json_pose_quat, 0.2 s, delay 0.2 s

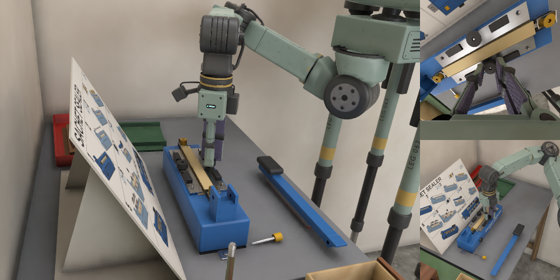R 616 -1 854, 0 0 -100, -63 -78 0, 22. Base. Camera 986 619 1201, -47 -79 -40, -87 48 7
{"arm": {"position": [0.616, -0.001, 0.854], "rotation": [0.001, -0.943, 0.332, 0.002], "gripper": 0.022}, "base": [0.000, 0.000, 0.000]}

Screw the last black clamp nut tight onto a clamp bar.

{"arm": {"position": [0.616, -0.002, 0.855], "rotation": [-0.002, -0.680, 0.733, 0.003], "gripper": 0.017}}
